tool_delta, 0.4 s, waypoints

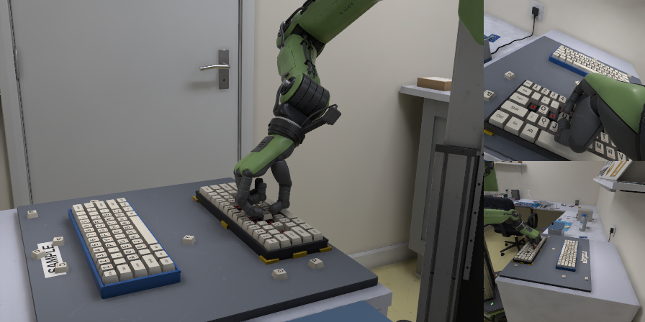R 41 327 805, 9 97 -22, -90 -1 -43, 4, tips 18 32 107, 18 59 109, 7 44 68, -10 41 61. Base. Camera 364, 0 28 96, 100 -1 0

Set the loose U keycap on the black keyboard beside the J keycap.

R499500502500499500496t500503498i501497498m500499501r500499502 B500500500
